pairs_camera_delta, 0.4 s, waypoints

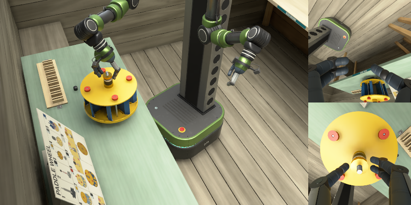R -211 -125 1521, 0 70 72, -94 -24 23, 49, tips 0 -33 146, 12 33 146, -12 32 146. L 341 -98 1537, -32 58 75, -34 67 -66, 45, tips 0 32 129, 12 -30 130, -12 -31 131. Base. Camera 1230, -1 -70 -71

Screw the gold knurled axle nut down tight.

R: position x=+2 y=-1 z=-1 rotation rx=-0.5 ry=-13.7 rz=-15.3 grip=-30 thumb thumb_x=+0 thumb_y=+8 thumb_z=+0 index index_x=+0 index_y=-6 index_z=+0 middle middle_x=+0 middle_y=-6 middle_z=+0 | L: position x=+0 y=+0 z=+0 grip=+1 thumb thumb_x=+0 thumb_y=+1 thumb_z=+0 index index_x=+0 index_y=+0 index_z=+0 middle middle_x=+0 middle_y=+0 middle_z=+0 | base forward=+0 left=+0 turn_left=+0.0
